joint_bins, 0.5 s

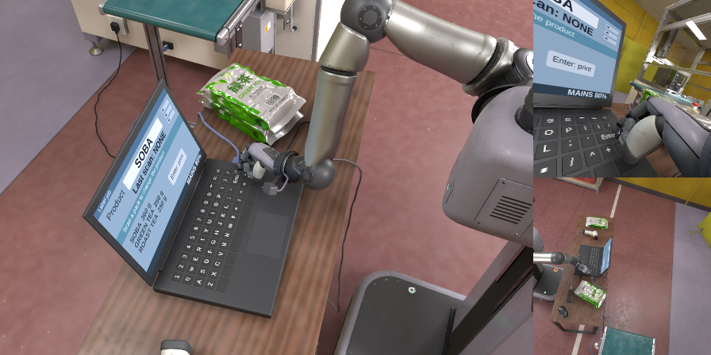R joints 113 -3 32 111 37 77 5, 529 3 36, 58 21 -79, 70 -62 35, 0, tips 18 37 67, 14 40 105, 5 37 63, -8 33 55. Torso joints 649. Camera 217 588 858, 24 -57 -79, -92 -39 0

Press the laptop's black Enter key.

119 125 125 122 124 129 132 0 128 128 128 128 128 128 128 128 128 128 128 128 128
